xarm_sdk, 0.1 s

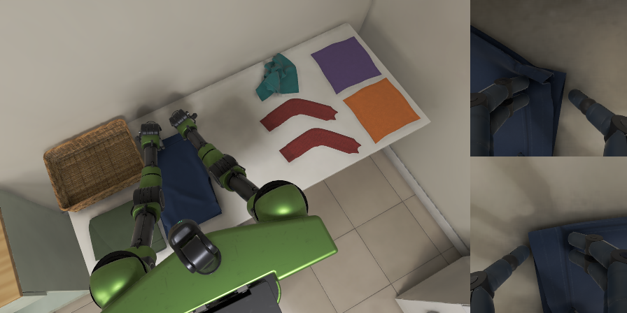R 734 -78 31, -7 1 -100, -100 0 7, 46, tips 0 -32 146, 12 31 147, -12 31 147. L 737 59 29, -7 0 -100, 100 0 -7, 46, tips 0 32 145, 12 -31 147, -12 -30 147. Base. Camera -54 -60 1560, 34 -12 -93, -41 -91 -3
right.set_servo_cartesian([734.3, -77.8, 31.1, 175.9, 0.3, -90.0])
right.set_gripper_position(307)
right.move_thumb(0.0, -31.8, 145.6)
right.move_index(11.5, 31.0, 146.7)
right.move_middle(-11.5, 30.9, 146.8)
left.set_servo_cartesian([736.9, 59.0, 29.4, -175.8, 0.1, 90.2])
left.set_gripper_position(309)
left.move_thumb(0.0, 32.3, 145.1)
left.move_index(11.5, -30.9, 146.7)
left.move_middle(-11.5, -30.5, 146.7)
base.move(0.0, 0.0, 0.0)

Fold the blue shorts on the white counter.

right.set_servo_cartesian([735.0, -77.4, 26.8, 175.7, -0.2, -89.5])
right.set_gripper_position(306)
right.move_thumb(0.0, -31.6, 145.4)
right.move_index(11.5, 31.0, 146.6)
right.move_middle(-11.5, 30.9, 146.7)
left.set_servo_cartesian([734.7, 53.8, 24.0, -175.8, 0.2, 90.2])
left.set_gripper_position(307)
left.move_thumb(0.0, 32.5, 145.1)
left.move_index(11.5, -31.3, 146.7)
left.move_middle(-11.5, -30.2, 146.7)
base.move(0.0, -0.1, 0.0)
